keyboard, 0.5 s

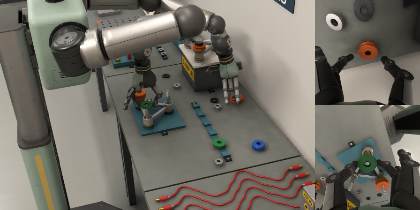R -97 943 1417, 1 100 0, -99 1 12, 41, tips 0 -31 145, 23 78 145, 0 28 146, -23 78 145. L 272 1018 1590, 27 96 -7, 25 0 97, 68, tips 0 43 145, 23 -103 129, 0 -42 147, -23 -103 129. Base. Camera 1067, -3 56 83, 100 6 0

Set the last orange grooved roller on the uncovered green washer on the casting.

R> f24 w1 x15 L> d1 f27 w1 x15 thumb 0 -8 0 middle 0 9 0
